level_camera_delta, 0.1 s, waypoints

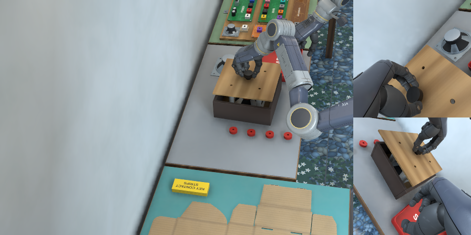R 329 1151 1536, 0 100 0, -98 0 -19, 15, tips 15 26 124, 15 69 125, 6 43 74, -10 40 66, -21 39 60. L 130 1148 1451, 0 100 0, 88 0 -48, 24, tips 15 -27 124, 24 -66 125, 6 -67 125, -10 -42 56, -22 -42 51. Base. Camera 1288, -7 67 74, 100 10 0

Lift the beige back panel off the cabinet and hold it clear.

R500500500500500500501t500501500i500499500m500500500r500500500l501500499 L502499491500500500485t502478493i497511497m500510496r500500500l500500500 B500500500
